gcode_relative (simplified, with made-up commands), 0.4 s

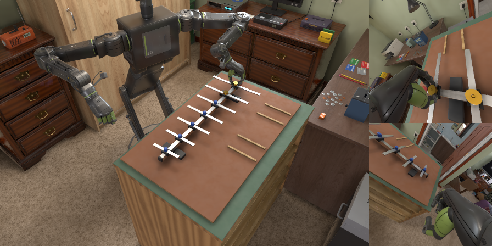R 350 -419 1013, 0 0 -100, 97 26 0, 15, tips 18 26 107, 17 68 107, 6 43 74, -10 40 66, -21 39 60. L 398 307 945, 0 1 -100, -60 -80 -1, 22, tips 16 -29 124, 24 -65 125, 6 -66 125, -10 -40 66, -22 -39 59. Base. Camera 1346 -650 1926, -60 39 -70, 56 83 -3

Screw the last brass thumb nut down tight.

T1 G91 G1 X0.3 Y-0.1 Z-0.2 A0.0 B0.0 C0.0 S15.2
T2 G91 G1 X0.5 Y0.8 Z-0.7 A0.1 B0.2 C-28.5 S6.1
T2 M100 (thumb) 0.3 -8.8 -1.9
T2 M100 (index) -0.9 1.6 -0.6
T2 M100 (middle) 0.0 5.9 -1.0
T2 M100 (ring) 0.0 0.0 -2.5
T2 M100 (little) 0.8 -1.0 -2.1
